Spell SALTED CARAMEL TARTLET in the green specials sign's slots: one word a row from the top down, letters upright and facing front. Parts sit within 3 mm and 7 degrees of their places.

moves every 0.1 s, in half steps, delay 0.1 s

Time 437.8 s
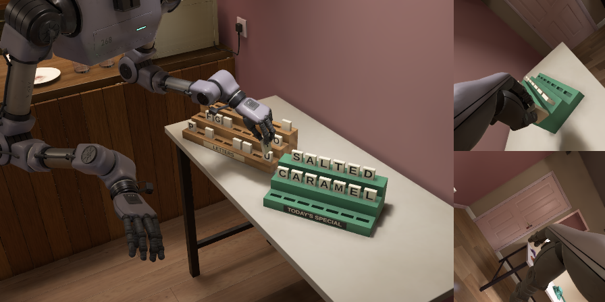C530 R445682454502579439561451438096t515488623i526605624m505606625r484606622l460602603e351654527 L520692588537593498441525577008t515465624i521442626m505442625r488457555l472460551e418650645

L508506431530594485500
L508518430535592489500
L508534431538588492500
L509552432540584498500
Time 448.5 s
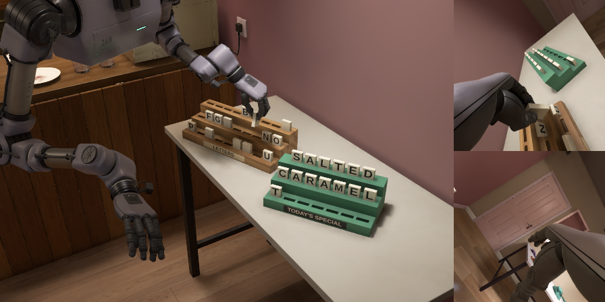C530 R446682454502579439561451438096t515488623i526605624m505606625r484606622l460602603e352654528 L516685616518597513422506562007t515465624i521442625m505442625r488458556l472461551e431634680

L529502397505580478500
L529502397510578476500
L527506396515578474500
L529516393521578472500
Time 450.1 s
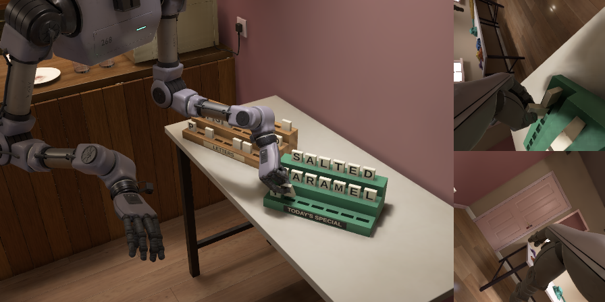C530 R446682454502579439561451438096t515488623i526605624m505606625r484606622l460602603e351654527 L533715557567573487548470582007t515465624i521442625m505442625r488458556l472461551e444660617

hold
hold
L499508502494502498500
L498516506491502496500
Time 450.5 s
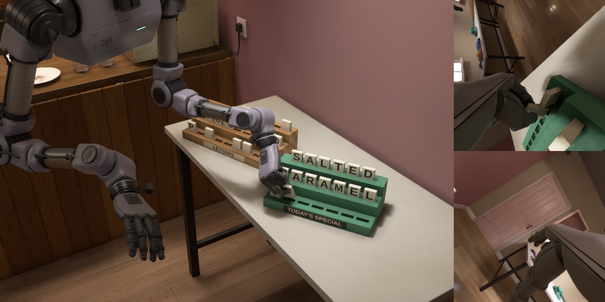C530 R446682454502579439561451438096t515488623i526605624m505606625r484606622l460602603e351654527 L533715557567573487548470582007t515465624i521442625m505442625r488458556l472461551e444660618

L495514507
L493508501
L493502497497500503500
L496504498496498509500
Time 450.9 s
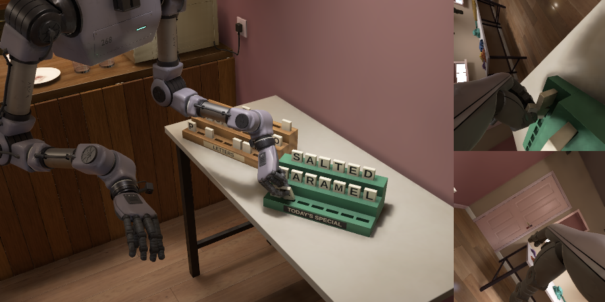C530 R446682454502579439561451438096t515488623i526605624m505606625r484606622l460602603e351654527 L533718557568571483549473583007t515465624i521442625m505442625r488458556l472461551e444660620

L507506505492498518500
L515508506490496528500
L519510510488496534500
L518512508490496533500
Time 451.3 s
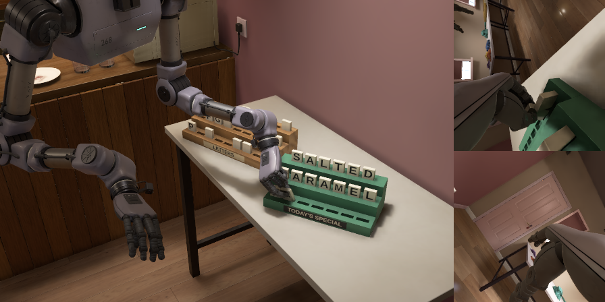C530 R446682454502579439561451438096t515488623i526605624m505606625r484606622l460602603e351654527 L534719558558579480550485585007t514465624i521443625m505442626r488458556l472461551e453660625

L511508505494498519500
hold
L500500500499500502500
hold
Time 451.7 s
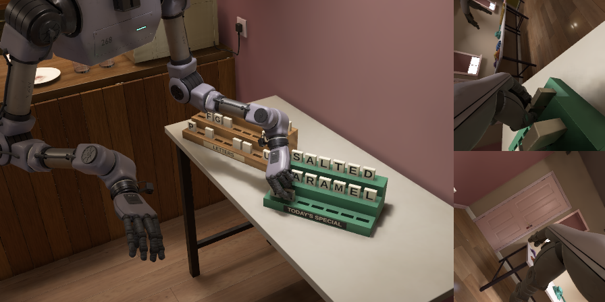C530 R445682454502579439561451438096t515488623i526605624m505606625r484606622l460602603e351654527 L535721559548585478550494587007t515465624i521442625m505442626r488458556l472461551e458660627

hold
Lt502492498i500504499m500504498l500499500
Lt501497499i500501499m500501499
Lt500501500i500499500m500499500l500501500
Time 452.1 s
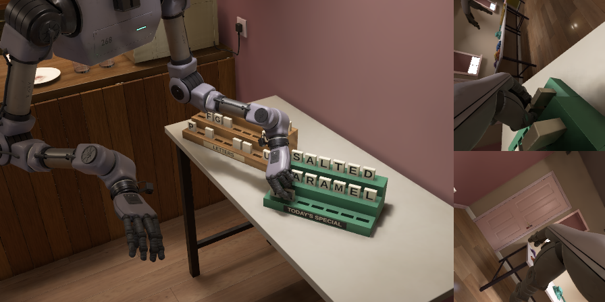C530 R445682454502579439561451438096t515488623i526605624m505606625r484606622l460602603e351654527 L535721559548585478550494587008t515465624i521442625m505443625r488458556l472460551e458660627

L498500499l500501500
Li500499500m500499500
Lt500501500i500499500m500499500
Lt500503500i500497500m500497500
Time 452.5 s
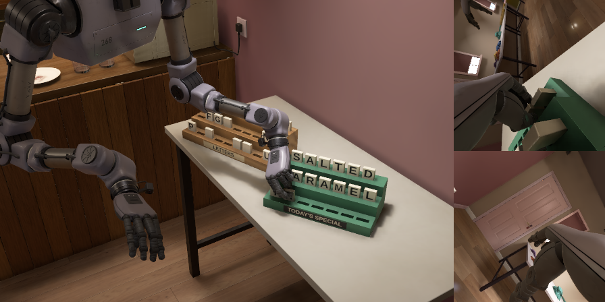C530 R445682454502579439561451438096t515488623i526605624m505606625r484606622l460602603e351654527 L535721559548585478550494587011t515467624i522441625m505441625r488458556l472461551e458660626

hold
hold
Lt500502500m500499500
L502498501
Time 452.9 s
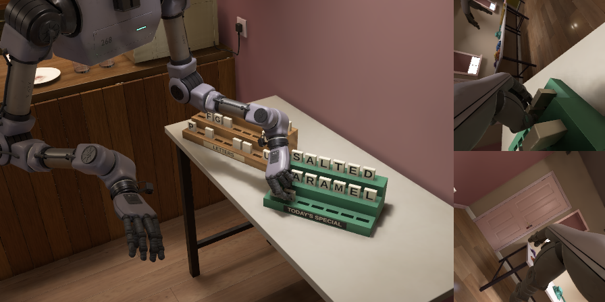C530 R445682454502579439561451438096t515488623i526605624m505606625r484606622l460602603e351654527 L535721558548585478550494587015t515468624i522438625m505438626r488458556l472461551e458660626

L502488501
L498474504499498502500t500503500
L492458514498488506500t500501500r500501503l500501503
L482444527493478510500t500499500r500501505l500501504
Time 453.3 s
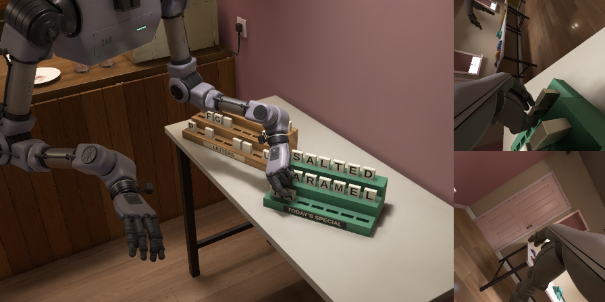C530 R446682454502579439561451438096t515488623i526605624m505606625r484606622l460602603e351654527 L535716560548585479547496588017t515470624i522438625m505438625r488458557l473461552e456660628

L471436547489466515500r500501505l500501506
L463434562487454520500r500501505l500501505
L452442577485438526500r500501505
L446456586484428528500l500500502
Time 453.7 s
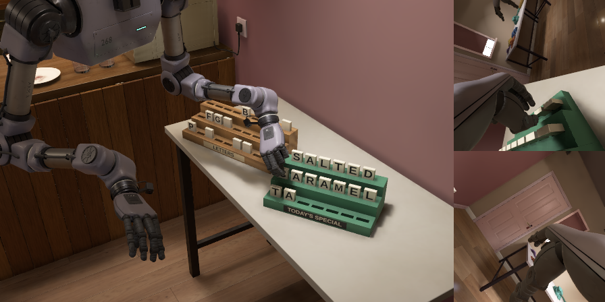C530 R446682454502579439561451438096t515488623i526605624m505606625r484606622l460602603e351654527 L527703572541590486517508598016t515469624i522438625m505438625r489460564l473463558e446657645

L440474594484422528500
L439488598486416527500
L438498600491414522500
L438500600491412520500
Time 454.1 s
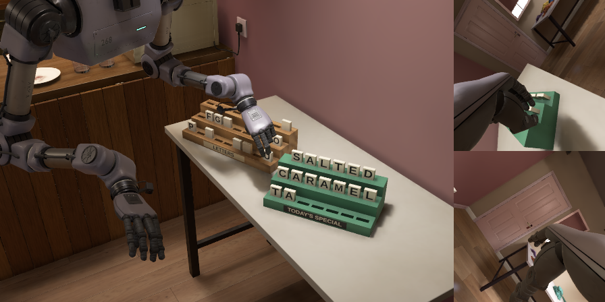C530 R446683454502579439561451438096t515488623i526605624m505606625r484606622l460602603e351654527 L515699591528596497459515590016t515469624i522438625m505438625r489460566l473462559e425647658

L437502601495412517500
L440502600500412515500
L439502598503412512500
L438502600507410509500
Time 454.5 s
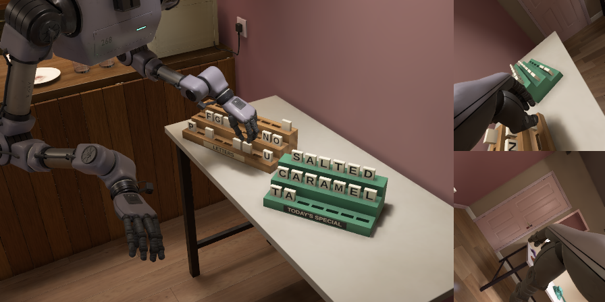C530 R445682454502579439561451438096t515488623i526605624m505606625r484606622l460602603e351654527 L502699612515599508413509549016t515469624i522438625m505438625r489460566l473462559e405636659

L437502601510410507500
L437502601511410505500
L437506601514410502500
L438512600518412499500
